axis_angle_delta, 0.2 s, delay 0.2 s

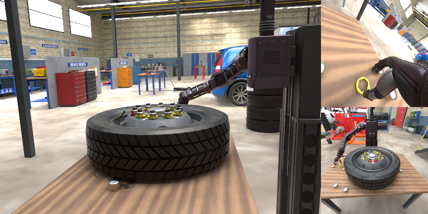R 514 -504 58, 0 0 -100, 50 -86 0, 54, tips 13 6 104, 20 73 105, 6 73 105, -9 34 55, -18 33 50. Base. Camera 328 1260 463, 17 -97 -17, -99 -16 -3

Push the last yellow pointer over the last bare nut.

position: -0.3 0.1 -0.4; rotation: 0.04 0.02 -1.00 1.0; gripper: 5.4; thumb: 0.0 0.0 0.0; index: 0.0 0.0 0.0; middle: 0.0 0.0 0.0; ring: 0.0 0.0 -0.1; little: 0.1 0.0 -0.1
base: 0.0 0.0 0.0
